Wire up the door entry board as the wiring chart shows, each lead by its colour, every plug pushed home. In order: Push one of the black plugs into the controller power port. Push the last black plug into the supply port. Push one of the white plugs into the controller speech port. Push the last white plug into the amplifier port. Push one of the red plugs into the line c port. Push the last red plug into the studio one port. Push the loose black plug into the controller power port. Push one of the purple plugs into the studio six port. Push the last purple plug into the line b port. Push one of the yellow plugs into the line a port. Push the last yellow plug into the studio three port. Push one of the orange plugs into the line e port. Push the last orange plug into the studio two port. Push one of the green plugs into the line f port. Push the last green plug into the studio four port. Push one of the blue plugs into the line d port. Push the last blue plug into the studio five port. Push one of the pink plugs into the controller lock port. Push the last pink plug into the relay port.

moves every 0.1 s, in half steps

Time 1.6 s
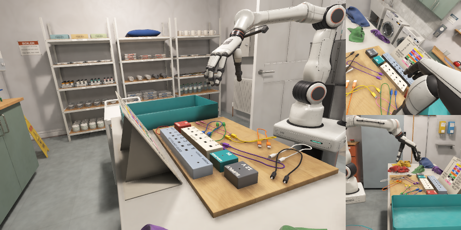C517 R564524468501600500419500442136t521485675i530648677m506649678r482650673l460647646e689461501

hold
Ri499500500m500498500
Ri497500500m500473498r500485502l500497502
Ri494500500m501437479r501441491l502469509
Ri493500499m502424446r502417458l509424494
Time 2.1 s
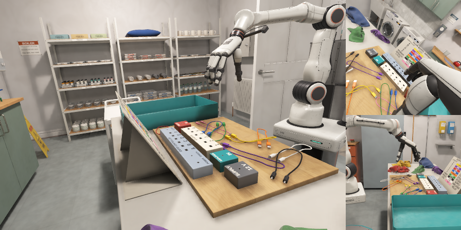C517 R564524468501600500419500442125t521485675i526648677m506614673r482623674l461636651e689461501

Rm503448440r503433425l510416454
Rm502480459r502472437l506449436
R500500500m501496485r501496469l501488453
Rm500499492r501500493l500502480
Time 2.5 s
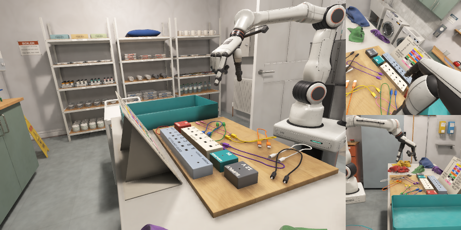C517 R564523468501600500419500442097t521484675i522643678m509562612r485557599l470553597e689461501

Ri500501500m500500494r500500497l501502492
R502500488495502503500t500506501i500496500r500500498
R506504468488504507500t500511501i500490500
R508508446480506511500t500514501i500488500
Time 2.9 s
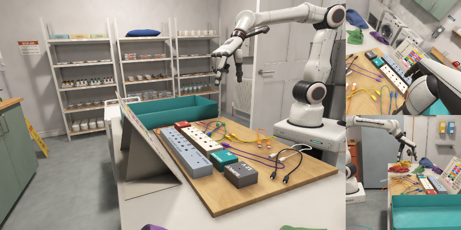C517 R564524465499600496418496443087t522491676i522637678m509562606r486557594l470556585e691462502

R510512428471508514500t500513500i500489500
R512514414464512514500t500512500i500488500
R514516406462516516500t500512500i500489500
R517518405460520513500t500512500i500489500
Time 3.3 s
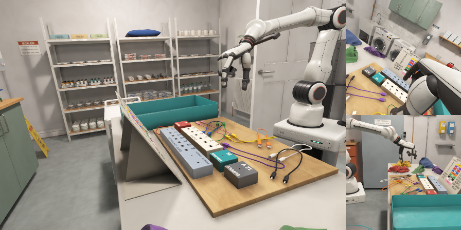C517 R565527445487596473415476454063t522508677i522621678m509562606r486557594l470556585e698463505

R517522409459522511500t500511500i500494499
R517524417463522505500t500509499i499495500
R517524424468522501500t500503500i500497498
R515520436475520501500t500502499i500497499
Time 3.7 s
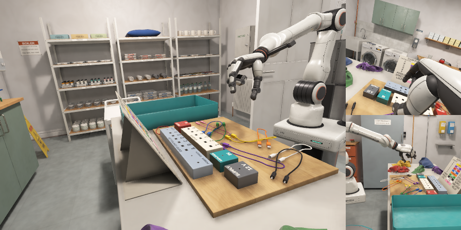C517 R567531428479586454411464473047t522519676i521614678m509562606r486557594l470556585e700464510

R512516460485514500500t500502500i500494498m500500499r500500499l500500499
R509508478492508498500t500501501i499500500m501500500r500501500l500499500
R506500481492506498500t498501500i500501500m500500501r500500501
R504500480494506498500m500500501r500500501l501500500
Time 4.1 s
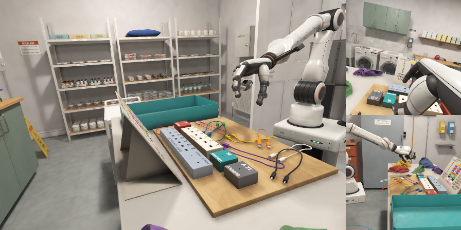C517 R569534419475582448408463486044t522520677i521610676m509562605r486557594l470555585e697463512

R505506483496506499500t499500499i500501500
R506510487497506497500t501499499
R507508485497506497500
R506506481495508496500t501500500
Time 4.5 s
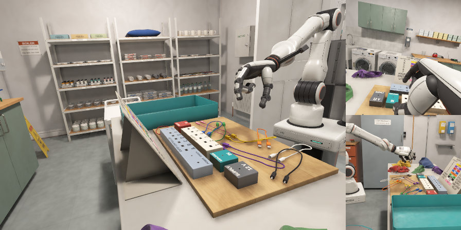C517 R570536415473580446407463492045t521520675i521612676m509562606r486557594l470555584e695463512

R509514465492514493500
R514526446491522489500
R520536435492528485500
R522538434493530483500
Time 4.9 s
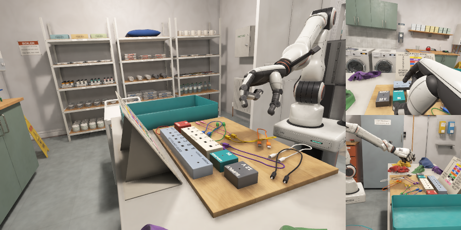C517 R573541404471579446405471509045t521521675i521612676m509562606r486557594l470555584e687462509

R524540434495532484500
R527542433497532482500
R529546433499534483500
R531546434501534484500
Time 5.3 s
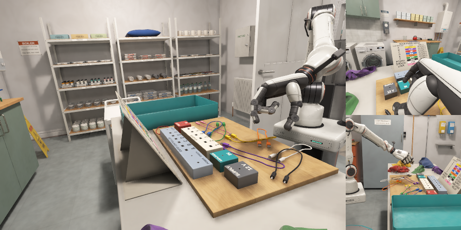C517 R578550390467581451408484535045t521521675i521612676m509562606r486557594l470555584e676461495

R534546435501534484500
R533546439501534484500
R532550443502532486500
R530550449504528489500
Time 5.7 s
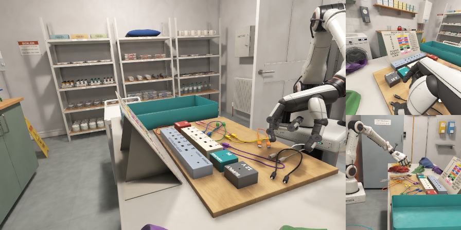C517 R586561377465585461419493558045t521521675i521612676m509562606r486557594l470555584e669466473

R526550456503522490500
R517550465500518494500
R507548477499512496500
R504542489
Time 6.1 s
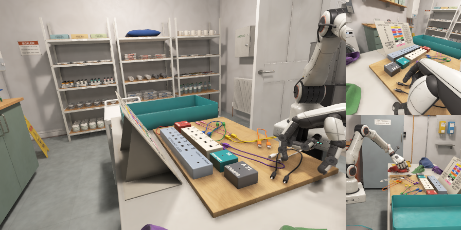C517 R590572370464588468428496569045t521521675i521612676m509562606r486557594l470555584e666473457

R499528496501500498500
R498520499
R500508500
hold
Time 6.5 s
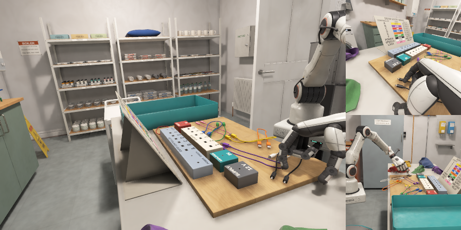C517 R590578368465588469429496570045t521521676i521612676m509562606r486557594l470555584e665475454

hold
hold
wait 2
R499498504
R498496506
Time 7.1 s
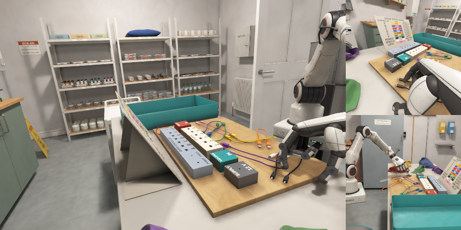C517 R590578368465588469428496570045t521521675i521612676m509562606r486557594l470555584e665475455

hold
hold
hold
R494504505492498493500
R490508505486494485500
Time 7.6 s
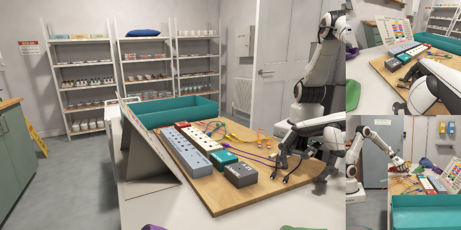C517 R590579368467588466428499569045t521521676i521612676m509562606r486557594l470555584e665474456

R489510507488492486500
R494512506492494491500
R496514507
R491512510498500499500
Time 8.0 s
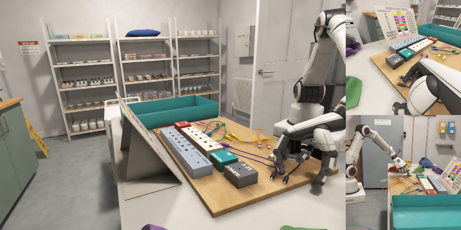C517 R589581369475588460425509566045t521521676i521612676m509562606r486557594l470555584e664472459

R487506517
R483500522
R483496520
R487498517t500501499i500497495
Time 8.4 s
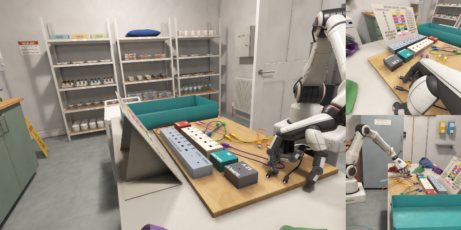C517 R585583372475588459426509566045t521521676i521612676m509562606r486557594l470555584e663472461

R493488508t500505493i501492485
R501480502503502503500t501510484i502489481
R511480493506506508500t501508482i502490487
R519490487509508511500t501503489i502490495
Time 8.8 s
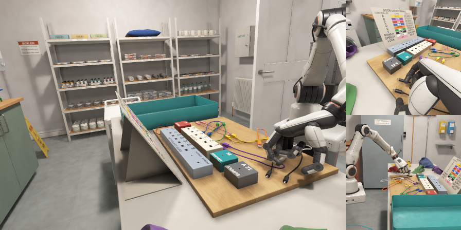C517 R585580373472588461427506568028t523531660i523599657m509562606r486557594l470555584e663472461

R517498486511508512500t501506494i501490499
R514502490510506509500t501510498i501490500
R508502494505504506500i501495500
Rt501506500i500496500
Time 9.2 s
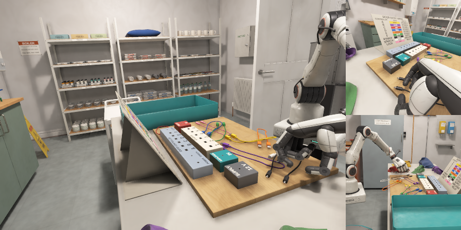C517 R587580370464588469430496571014t523540655i525588657m509562606r486557594l470555584e664475455

Rt501507500i500498500
Rt500499499i500497499m500500499r500500499
Rt500499500i500499500
Rt500503500
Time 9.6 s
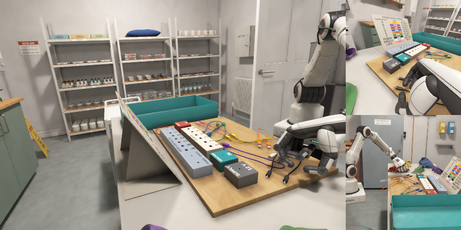C517 R587580370464588469430496571010t524542654i525586656m509562605r486557594l470555584e664475455

Rt501507498i501494498m500500499r500500498l500500499
Rt500502500i500501500m500500501r500500501l500500501
Rt500501500i500501500r500500501l500500501
hold
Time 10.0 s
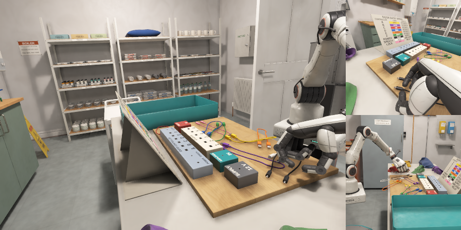C517 R587580370464588469430497571005t524547654i525585656m509562606r486557594l470555585e664475455

hold
R494504505
R486510506
R479518506
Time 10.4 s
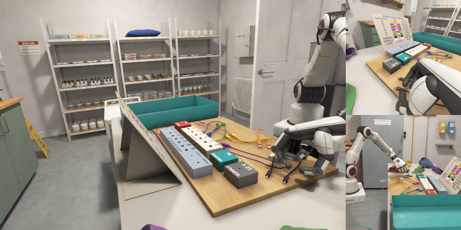C517 R585582371464588469430496571005t524547654i525585656m509562606r486557594l470555585e663475454

R477522506501498498500
R481524507
R488522507
R494520505
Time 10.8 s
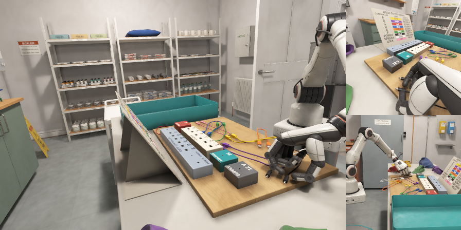C517 R582588372465589469429497571005t524547654i525585656m509562606r486557594l470555585e661477452

R499516504
R501512502
R501510502
Ri499501501
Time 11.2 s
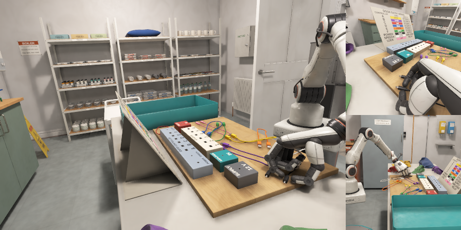C517 R582590372465588469429496571004t525548654i526585656m509562606r486557594l470555585e661478451

R499508504i499502501
Rt499499501
Rt499499502
hold
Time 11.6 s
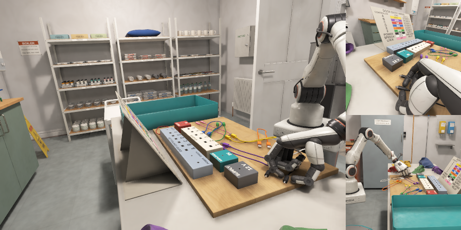C517 R582590372465588469429497571004t525548653i525586656m509562606r486557594l470555585e660478451

hold
R499506502t498499502
R499504502t498501502i500497500
Rt499504501i501495500
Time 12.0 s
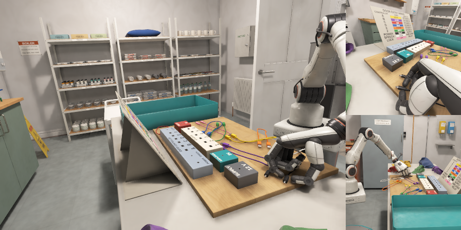C517 R582590371465588469429497571003t525548654i525585657m509562606r486557594l470555585e660478451

Ri501495500
Ri501495500
Rt500504500i499500500
Ri499501500
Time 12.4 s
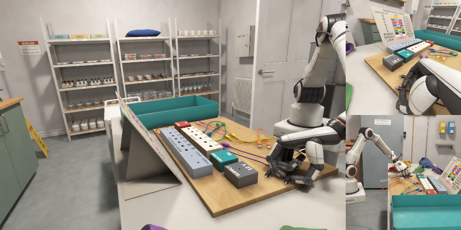C517 R582590371465588469429497571000t525551655i526581657m509562606r486557594l470555585e661478451

Rt499504500
Rt499504500
Rt499504500
Rt499504500
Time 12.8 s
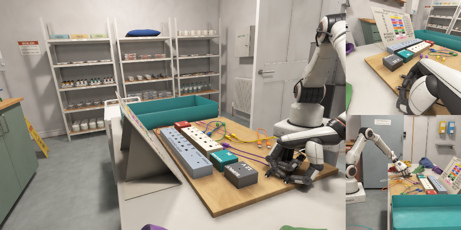C517 R582590371465588469429497571000t525553655i525582657m509562606r486557594l470555585e661478451

Rt499500500i500499500
Rt500507496i502491496m500500497r500500498l501500498
Rt501515492i503484491m500499495r500500496l501500496
Rt502522488i504480487r500500496
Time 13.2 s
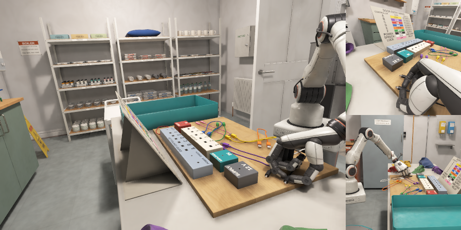C517 R582590371465588469429497571000t526553654i526579656m509561602r486557591l470555582e660478451

R499502504i504482489m500500495r500500496l501501496
R499494504i504481489m500500495r500500496l501501496
R499484504m500500495r500500496
R499472502t502520490i504482490m500500496r500501496l500501497
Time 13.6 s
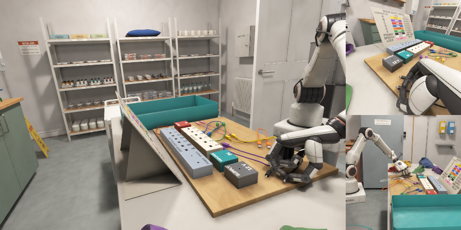C517 R582589372465588469429497571000t526554654i526579656m509561597r486557587l470556578e661478452

R499466502t501515492i503486492m500500496r500501496l500501497
R501470502t501511495i502490495m500500496r500501496l500501497
R501478502t500509495i501492496m500500496r499501496l500501497
Rm500501497l500501497
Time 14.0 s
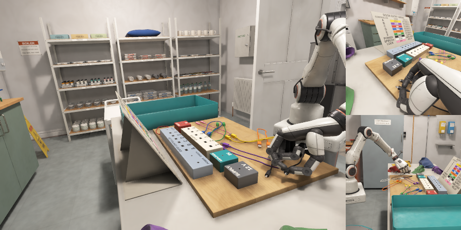C517 R582582372465588469429497571000t525554654i526580656m509561591r486558581l469558573e662476454

R499496502i502492496m500502498r499502498l500501498
hold
hold
Rt501509495m500501500r500502499
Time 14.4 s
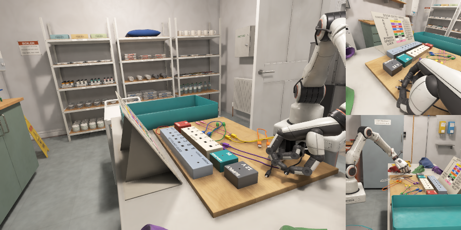C517 R582583372465588469429497571000t525554654i527580656m509563589r486559580l469559572e662476454

hold
R499492502500498500500
R495480503504496501500
R486468504508492502500
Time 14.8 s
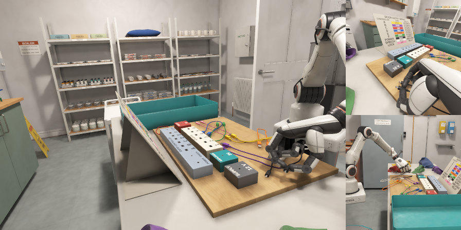C517 R581580372465589470428495569000t525554654i527580656m509564589r486561579l469559572e662475455

R477460506513486504500
R469456507521478506500
R460456509527472508500t501512494i501490494
R451458510533468510500t502514493i502488493
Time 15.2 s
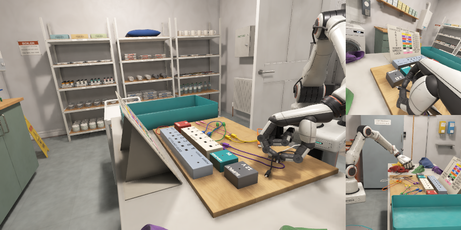C517 R573571373466592480417480552000t525554654i526580656m509564589r486561579l469559572e661474458

R446460511536464511500t502516491i502486492
R446464511536464511500t502518490i503484491
R448464511538466512500t503520488i504482489
R448468513538466512500t503521488i504481488
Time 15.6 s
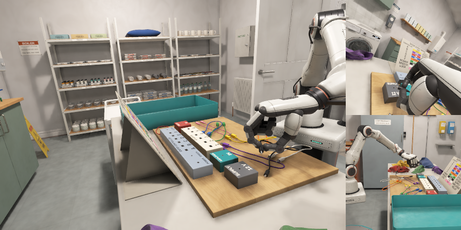C517 R562564376463593496410465524000t525554654i526580656m509564589r486561579l469559572e659473459

R446472511540466512500t503522487i504480488
R446476513540466512500
R448480511540466512500
R448482513540468512500
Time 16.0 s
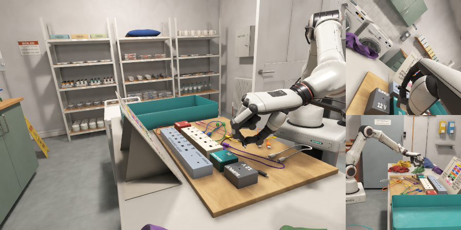C517 R548559379453587517412456482000t526554654i527580656m509564589r486561579l469559572e656474461

R450488512540468512500
R448492513541468510500
R448496513543468511500
R448498513543468511500
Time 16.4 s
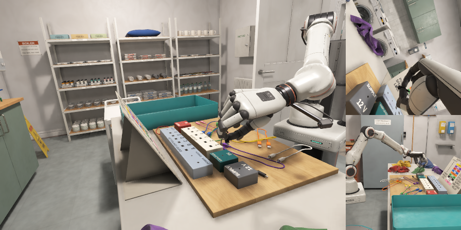C517 R537557382443576530422460452000t526554654i527580656m509564589r486561579l469559572e652475461

R450504514541468508500
R450506514543468509500
R452508515541470510500
R454514515539470510500
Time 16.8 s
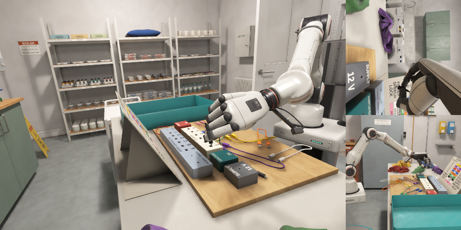C517 R524557386428558539441480422000t526554654i527580656m509564589r486561579l469559572e647477461

R458518514536472507500
R467524513527478506500
R476532509520484504500
R485536508514490502500
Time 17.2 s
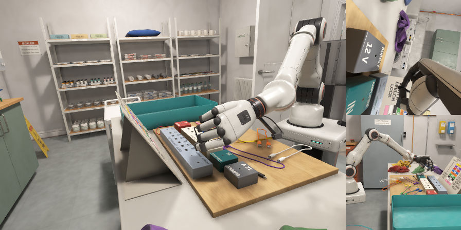C517 R517563388421547539453495412000t526554654i527580656m509564589r486561579l469559572e642479460

R493534504506494502500
R498530501502496501500t503521488i503481489m500500499
R499520502t503517491i502485492m500501498r499501499l500501499
R501510502t502512494i502489495m500501497r499502498
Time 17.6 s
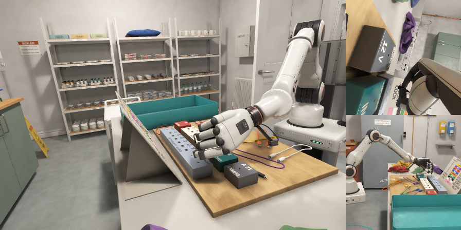C517 R516569388420546539455497411000t526555654i527580656m509565588r485561579l469560571e640481459

R501504502t502510495i502491496m500500499r500501499
Rt501510495m500500501
Rl501500501
hold
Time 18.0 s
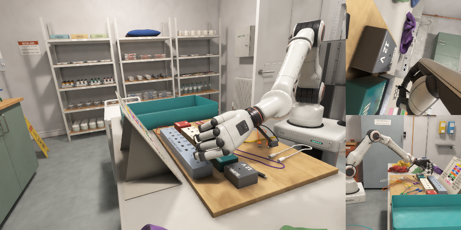C517 R516569388420546538455497411000t526554654i527580657m509565588r486562578l468560571e640482458

hold
R501500502501500502500
R499504504503500503500
R499510502504500501500
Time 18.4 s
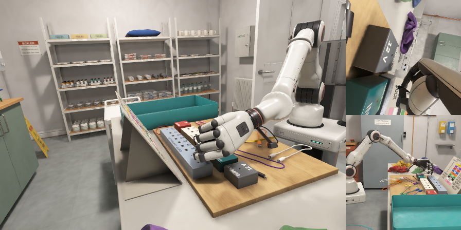C517 R516570388419544539455498410000t526554654i527580657m509565588r486562578l469560571e640482458

R499510502506500502500
R499508502
R499508502
R501506502
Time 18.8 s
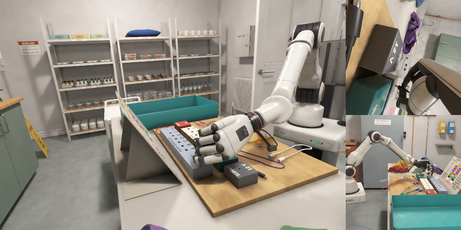C517 R515572388419543540455500410000t526554654i527580657m509565588r486562578l469560571e639483457

R501506502
R502506501
R502508501t501511495i501490495m500499501r500500501l501499501
R501508502t502514493i502488493
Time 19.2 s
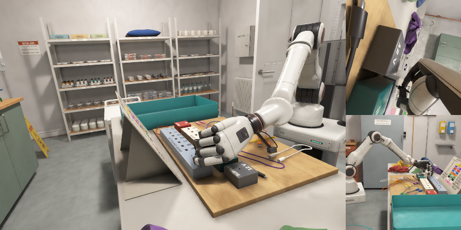C517 R516573388419542540455499411000t525554654i526580657m509564589r486562579l469560572e638484456

Rt503516491i503485492
R501504502t503518490i503483491
Rt503520489i503481489
Rt504522487i505480488
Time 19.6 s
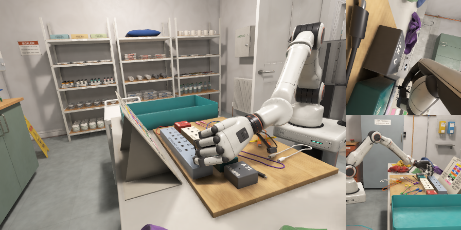C517 R516574388419542540455499410000t525555654i526580657m509564589r486562580l469559572e638484456

R502504501499500502500
R504506501497500503500
R506506500494500505500
R509508499492500506500
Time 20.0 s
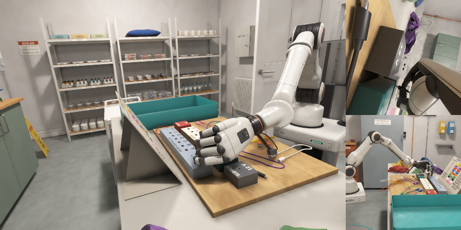C517 R516574388418541539455495411000t525555654i526580657m509564589r486562580l469559572e638484456

R507512498492500506500
R505518497
R504522499
R504526499
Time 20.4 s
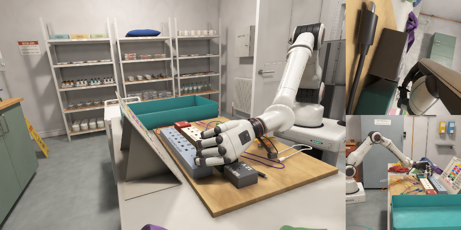C517 R516575388417540538456492411000t523555654i526580657m509564589r486562580l469559572e638485455

R504528499
hold
R502514501t505522488i505479487
R502502501
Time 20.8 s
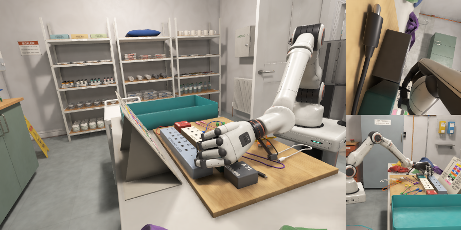C517 R516576388417540538456492411000t522555654i526580657m509564589r486562580l469559572e638485455

R501496502
R501494502
hold
hold
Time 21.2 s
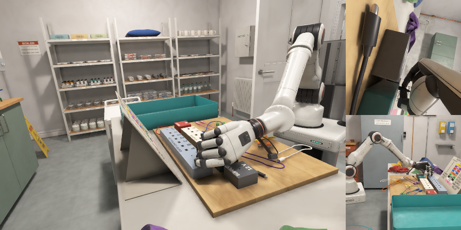C517 R516576388417541538455493411000t523555655i526580657m509564589r486562580l469559572e638485455

R502496501t503513493i503487492
Rt500502499i500497499
Rt500499500i500501500
Rt499498500i499502500
